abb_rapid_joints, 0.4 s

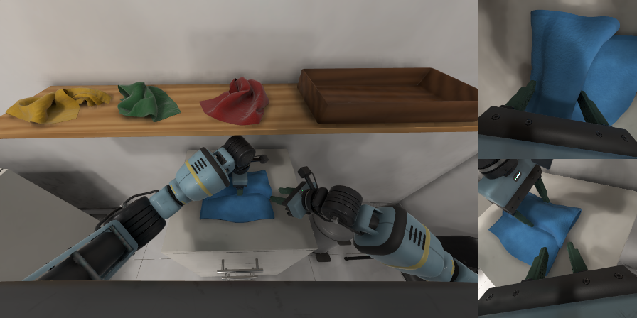R joints 44 46 -43 126 -142 57 13, 459 -136 822, 51 50 -70, 69 -72 -1, 37. L joints 74 2 -56 77 34 -99 -34, 535 -2 784, 13 0 -99, -99 -4 -13, 81. Torso joints 418. Base. Head 0 49. Camera 186 0 1323, 66 0 -75, 0 -100 0
T_ROB_R: MoveAbsJ [44.3,46.1,-42.7,125.7,-141.7,56.7,13.2], vmax, fine, tool0;
T_ROB_R: g_MoveTo 37.0;
T_ROB_L: MoveAbsJ [73.7,1.8,-56.2,76.7,34.5,-99.2,-33.7], vmax, fine, tool0;
T_ROB_L: g_MoveTo 81.0;
Set_torso [418.3];
Set_base [0.0,0.0,0.0];
Set_head [0.1,48.8];

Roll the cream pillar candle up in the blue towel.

T_ROB_L: MoveAbsJ [74.2,1.1,-55.6,74.4,35.8,-99.6,-34.7], vmax, fine, tool0;
T_ROB_L: g_MoveTo 77.2;
Set_base [0.2,0.1,0.0];
Set_head [0.1,48.7];
